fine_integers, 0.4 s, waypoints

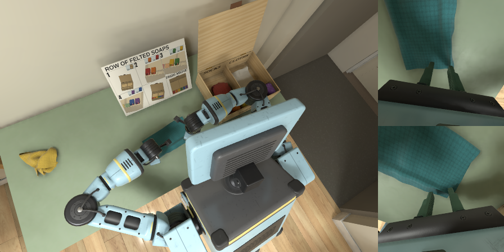R 413 -9 853, 1 -1 -100, 70 -71 2, 36. L 402 210 857, 6 0 -100, -98 17 -5, 34. Base. Camera 225 214 1868, 22 -23 -95, -48 -87 10
41303,-900,85341,28911,11854,75,3566,40180,20978,85669,-19989,23688,-562,3387,0,0,0

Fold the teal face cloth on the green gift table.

40833,-437,85667,31019,4795,-64,3566,40175,20981,85712,-19991,23688,-576,3387,2,23,0
